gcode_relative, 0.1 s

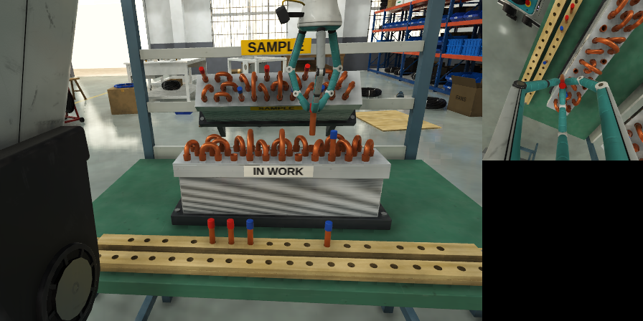R 520 -272 277, 0 1 -100, 100 0 0, 11, tips 0 -13 199, 10 6 199, -10 5 199. Base. Camera -121 -179 405, 93 9 -36, 8 -100 -3

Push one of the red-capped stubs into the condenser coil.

G91 G1 X21.8 Y-3.0 Z-1.2 A0.0 B0.0 C0.0 S0.0
